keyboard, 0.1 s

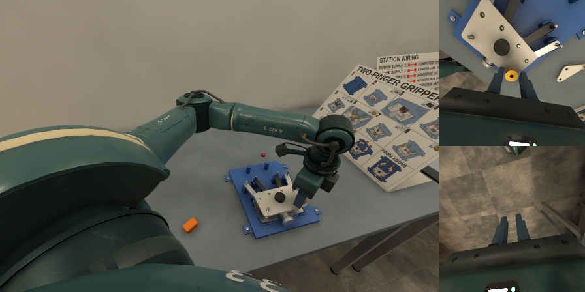R 459 312 -132, 0 100 -1, -26 1 97, 18. L 220 413 276, 0 100 -1, 69 0 73, 33. Base. Head 46 40. Camera 482, 0 64 76, 100 0 0

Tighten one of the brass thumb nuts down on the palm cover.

L> x15
